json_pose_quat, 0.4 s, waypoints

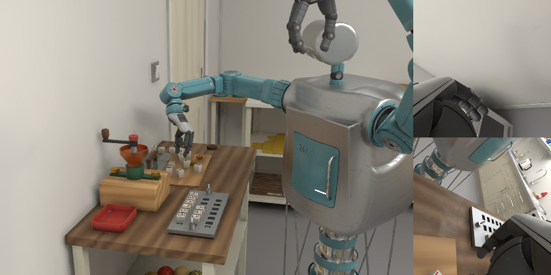R 399 -404 968, 20 4 -98, -18 98 1, 16, tips 15 25 124, 15 69 125, 6 43 74. L 451 300 1406, 0 0 -100, -100 0 0, 45, tips 15 -17 124, 21 -77 125, 4 -77 125. Base. Camera 985 899 1471, -45 -84 -30, -89 47 1
{"right": {"position": [0.399, -0.404, 0.968], "rotation": [0.104, -0.088, 0.991, 0.013], "gripper": 0.016, "thumb": [0.015, 0.025, 0.124], "index": [0.015, 0.069, 0.125], "middle": [0.006, 0.043, 0.074]}, "left": {"position": [0.451, 0.300, 1.406], "rotation": [0.000, 0.707, -0.707, 0.000], "gripper": 0.045, "thumb": [0.015, -0.017, 0.124], "index": [0.021, -0.077, 0.125], "middle": [0.004, -0.077, 0.125]}, "base": [0.000, 0.000, 0.000]}

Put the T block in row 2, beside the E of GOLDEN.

{"right": {"position": [0.368, -0.550, 0.959], "rotation": [0.150, 0.078, 0.986, -0.009], "thumb": [0.015, 0.024, 0.124]}, "left": {"rotation": [0.000, 0.708, -0.707, 0.000], "index": [0.021, -0.076, 0.125]}}
